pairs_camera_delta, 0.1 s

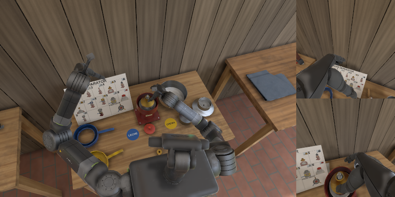R 19 -28 1226, -59 30 75, 25 -82 52, 83, tips 15 -1 124, 23 95 127, 6 99 125, -10 41 66, -22 39 59. L -260 -127 915, 37 -1 93, 80 51 -31, 96, tips 15 12 123, 21 -106 124, 4 -106 125, -13 -107 122, -28 -104 102. Base. Camera 2040, 1 -54 -84

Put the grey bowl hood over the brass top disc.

R: position x=+41 y=+15 z=+13 rotation rx=-0.1 ry=+3.2 rz=+4.9 grip=-9 thumb thumb_x=+0 thumb_y=+4 thumb_z=+0 index index_x=+0 index_y=-3 index_z=-2 middle middle_x=+0 middle_y=-7 middle_z=+0 ring ring_x=+0 ring_y=+0 ring_z=+0 little little_x=+1 little_y=+1 little_z=+0 | L: position x=+0 y=+0 z=+0 rotation rx=+0.0 ry=-0.1 rz=+0.0 | base forward=+0 left=+0 turn_left=+0.0
